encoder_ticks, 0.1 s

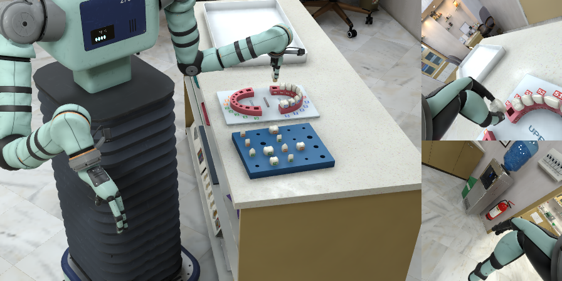R joints 20 23 1 116 57 -115 52, 476 -277 206, -1 0 -100, 100 0 -1, 81, tips 13 -10 103, 18 89 104, 3 90 105. L joints -7 9 54 111 29 -140 132, 96 594 92, 0 0 -100, 79 -62 0, 14, tips 13 -20 104, 13 -56 106, 5 -37 55. Torso joints 319. Base. Camera 1292 -669 999, -64 52 -57, 63 77 0
2276,2308,2060,3363,2698,736,2640,81,13,-10,103,18,89,104,3,90,105,1972,2148,2657,3316,2372,453,3552,14,13,-20,104,13,-56,106,5,-37,55,319,0,0,2048

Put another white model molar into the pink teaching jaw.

2276,2308,2060,3363,2698,736,2640,81,13,-10,103,18,89,104,3,90,105,1961,2150,2644,3283,2361,493,3557,0,14,-27,103,14,-48,104,5,-37,55,319,0,0,2048
